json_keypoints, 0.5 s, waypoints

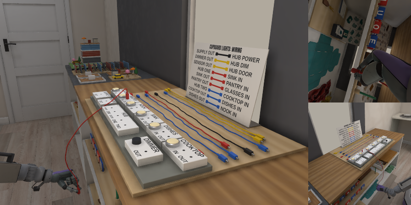R 642 274 467, 44 -74 -51, 87 50 3, 0, tips 15 39 122, 16 60 122, 7 32 71, -8 28 64, -17 31 57. Base. Camera 431 -766 1212, 51 81 -30, 85 -53 -1
{"arm": {"points": [588.9, 362.5, 527.9, 633.5, 269.0, 466.6, 650.8, 278.9, 467.2], "thumb": [15.4, 38.9, 121.7], "index": [16.3, 60.2, 121.9], "middle": [6.6, 32.3, 70.8], "ring": [-7.8, 28.2, 64.4], "little": [-16.8, 30.9, 56.5]}, "base": [0.0, 0.0, 0.000]}

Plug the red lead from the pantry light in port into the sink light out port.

{"arm": {"points": [589.4, 363.6, 531.7, 634.2, 270.7, 469.4, 651.4, 280.9, 469.9], "thumb": [17.5, 57.2, 113.6], "index": [18.7, 44.4, 117.4], "middle": [6.6, 32.2, 70.5], "ring": [-8.0, 28.3, 62.7], "little": [-16.3, 31.0, 57.4]}, "base": [-0.4, -0.4, 0.000]}
